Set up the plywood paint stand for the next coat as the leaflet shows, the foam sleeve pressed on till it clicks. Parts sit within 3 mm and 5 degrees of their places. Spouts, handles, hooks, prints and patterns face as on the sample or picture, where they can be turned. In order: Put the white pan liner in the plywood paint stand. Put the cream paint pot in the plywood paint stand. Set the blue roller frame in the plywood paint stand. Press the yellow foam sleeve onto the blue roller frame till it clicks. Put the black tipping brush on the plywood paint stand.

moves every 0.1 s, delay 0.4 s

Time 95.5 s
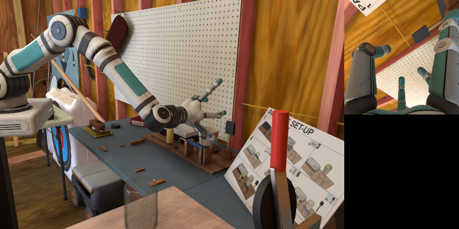C515 R539559487578503562438500578085t500449647i611464631m529541647r470541647l387463629e416491473

done
